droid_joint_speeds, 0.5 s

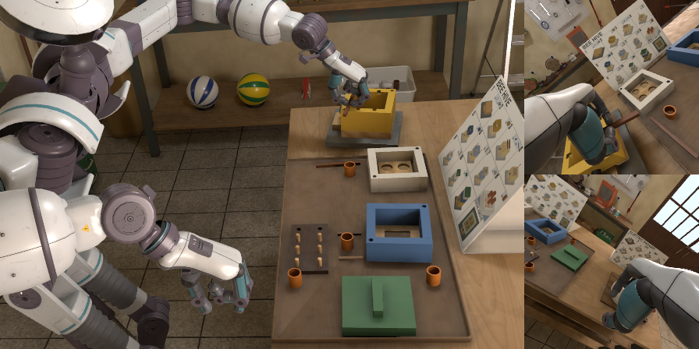R joints 88 122 -63 141 81 -53 37, 396 -499 280, -1 0 -100, 99 -13 -1, 21, tips 21 29 153, 23 86 155, 9 55 93. L joints 113 68 -98 103 75 -48 23, 751 374 153, 0 1 -100, -95 30 1, 0, tips 24 -44 132, 27 -69 135, 9 -55 79. Torso joints 487. Base. Camera 516 -1236 1054, -3 82 -57, 99 -4 -10

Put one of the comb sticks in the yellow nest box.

[0.00, 0.00, 0.00, 0.00, 0.01, 0.00, -0.01, 0.83, 0.000, 0.000, 0.000, 0.000, 0.000, 0.000, 0.000, 0.000, 0.000, -0.06, -0.03, 0.05, -0.46, 0.37, 0.07, -0.57, 1.00, 0.000, 0.000, 0.000, 0.000, 0.000, 0.000, 0.000, 0.000, 0.000, -0.001, 0.000, 0.000, 0.000]
